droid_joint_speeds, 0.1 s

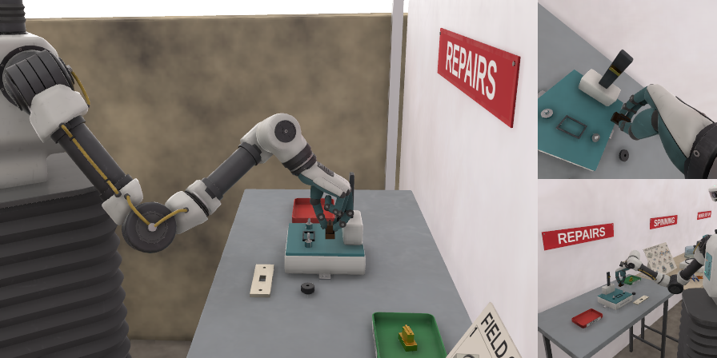R joints 24 23 101 3 -92 32, 520 -405 116, 0 0 -100, 83 -55 0, 7, tips 15 34 124, 23 56 126, 6 56 126, -10 41 57, -21 41 51. Torso joints 352. Base. Camera -153 -1356 591, 46 83 -31, 87 -49 -2

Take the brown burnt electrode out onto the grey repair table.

[-0.13, 0.35, -0.45, 0.32, 0.51, 0.07, 1.00, 0.000, 0.000, 0.000, 0.000, 0.000, 0.000, 0.000, 0.000, 0.000, 0.004, 0.017, -0.005, 0.000, 0.000, 0.000, 0.000, 0.000, 0.000, 0.00]
